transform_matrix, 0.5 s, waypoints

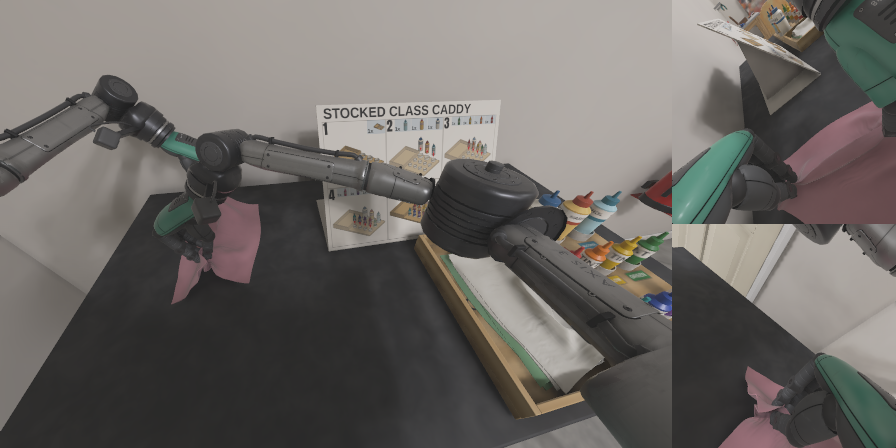R 480 192 59, 1 0 -100, -7 100 0, 0, tips 15 34 124, 20 49 125, 4 47 125, -13 47 122, -28 49 110. L 658 195 80, 1 -1 -100, -6 100 -1, 0, tips 15 -39 126, 23 -52 126, 4 -51 126, -12 -47 122, -28 -49 109. Base. Head -9 31. Camera 183 -13 400, 71 -13 -69, -15 -99 3
right matrix: -0.998 -0.067 0.006 0.480 -0.067 0.998 0.001 0.192 -0.006 0.001 -1.000 0.059; gripper: 0.000; thumb: 0.015 0.034 0.124; index: 0.020 0.049 0.125; middle: 0.004 0.047 0.125; ring: -0.013 0.047 0.122; little: -0.028 0.049 0.110
left matrix: -0.998 -0.061 0.006 0.658 -0.062 0.998 -0.013 0.195 -0.005 -0.014 -1.000 0.080; gripper: 0.000; thumb: 0.015 -0.039 0.126; index: 0.023 -0.052 0.126; middle: 0.004 -0.051 0.126; ring: -0.012 -0.047 0.122; little: -0.028 -0.049 0.109
base: 0.000 0.000 0.000
head: -0.152 0.549

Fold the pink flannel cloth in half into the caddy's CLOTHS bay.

right matrix: -0.998 -0.067 0.006 0.480 -0.067 0.998 0.001 0.192 -0.006 0.001 -1.000 0.100; thumb: 0.016 0.052 0.118; index: 0.020 0.040 0.122; middle: 0.004 0.043 0.123; little: -0.028 0.050 0.110
left matrix: -0.998 -0.062 0.006 0.658 -0.062 0.998 -0.013 0.195 -0.006 -0.014 -1.000 0.122; thumb: 0.017 -0.063 0.117; index: 0.020 -0.040 0.122; middle: 0.005 -0.044 0.122
